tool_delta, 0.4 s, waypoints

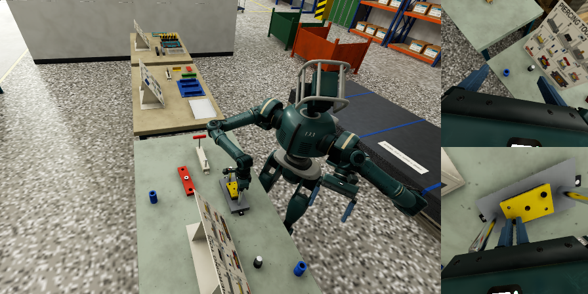R 158 949 769, 0 100 0, -14 0 99, 9. L 422 681 480, -36 75 -56, -84 0 55, 104. Base. Camera 1024, 4 65 76, 100 -6 0

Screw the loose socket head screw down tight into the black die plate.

R500500500500500576515 L500500500 B500500500
